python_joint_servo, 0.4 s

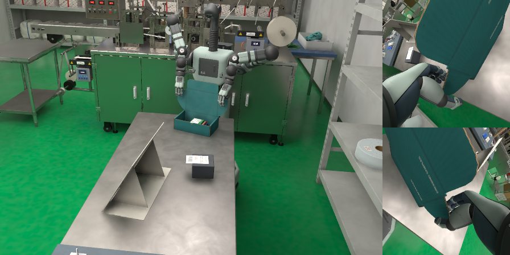R joints 159 9 33 137 23 -7 4, 366 -96 987, -26 -7 -96, 93 24 -27, 20, tips 13 22 105, 17 54 105, 3 54 105, -10 55 102. L joints 140 52 57 138 66 -5 -22, 371 202 987, -26 8 -96, -93 25 27, 57, tips 13 -3 104, 17 -71 105, 3 -73 105, -10 -75 102. Torso joints 717. Base. Camera 2385 793 1814, -83 -33 -44, -39 92 3
right.servo_j([2.783, 0.156, 0.572, 2.386, 0.394, -0.125, 0.063])
right.gripper.move(0.020)
right.move_thumb(0.013, 0.022, 0.105)
right.move_index(0.017, 0.054, 0.105)
right.move_middle(0.003, 0.054, 0.105)
right.move_ring(-0.010, 0.055, 0.102)
left.servo_j([2.443, 0.915, 0.988, 2.417, 1.146, -0.092, -0.390])
left.gripper.move(0.057)
left.move_thumb(0.013, -0.003, 0.104)
left.move_index(0.017, -0.071, 0.105)
left.move_middle(0.003, -0.073, 0.105)
left.move_ring(-0.010, -0.075, 0.102)
torso.move(0.717)
base.move(0.000, 0.000, 0.000)

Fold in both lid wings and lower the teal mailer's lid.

right.servo_j([2.784, 0.155, 0.572, 2.385, 0.394, -0.126, 0.063])
right.gripper.move(0.004)
right.move_thumb(0.012, 0.030, 0.105)
right.move_index(0.017, 0.045, 0.106)
right.move_middle(0.003, 0.046, 0.105)
right.move_ring(-0.010, 0.047, 0.102)
left.gripper.move(0.042)
left.move_thumb(0.013, -0.011, 0.104)
left.move_index(0.017, -0.062, 0.105)
left.move_middle(0.003, -0.065, 0.105)
left.move_ring(-0.010, -0.067, 0.102)
